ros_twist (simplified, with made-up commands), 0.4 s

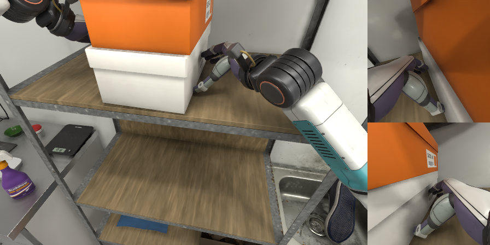R 580 -81 511, 46 67 -58, 88 -28 37, 93, tips 15 -11 122, 22 98 121, 4 105 123, -13 106 120, -28 101 98. L 637 125 520, -9 -51 -86, -96 26 -6, 93, tips 16 11 122, 22 -101 120, 4 -105 123, -12 -106 119, -28 -102 98. Camera 112 -6 720, 78 -5 -62, -6 -100 0

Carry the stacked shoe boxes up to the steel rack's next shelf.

right_twist: {linear: {x: 0.003, y: 0.004, z: 0.000}, angular: {x: 0.00, y: 0.00, z: 0.01}}
right_gripper: {position: 0.082}
right_thumb: {thumb_x: 0.000, thumb_y: 0.000, thumb_z: 0.000}
right_index: {index_x: -0.003, index_y: -0.001, index_z: 0.000}
right_middle: {middle_x: 0.000, middle_y: 0.000, middle_z: 0.000}
right_ring: {ring_x: 0.000, ring_y: 0.000, ring_z: 0.000}
right_little: {little_x: 0.000, little_y: 0.000, little_z: 0.000}
left_twist: {linear: {x: 0.003, y: 0.008, z: -0.001}, angular: {x: 0.01, y: 0.00, z: 0.00}}
left_gripper: {position: 0.085}
left_thumb: {thumb_x: -0.003, thumb_y: 0.000, thumb_z: 0.000}
left_index: {index_x: 0.000, index_y: 0.000, index_z: 0.000}
left_middle: {middle_x: 0.000, middle_y: 0.000, middle_z: 0.000}
left_ring: {ring_x: 0.000, ring_y: 0.000, ring_z: 0.000}
left_little: {little_x: 0.000, little_y: 0.000, little_z: 0.000}
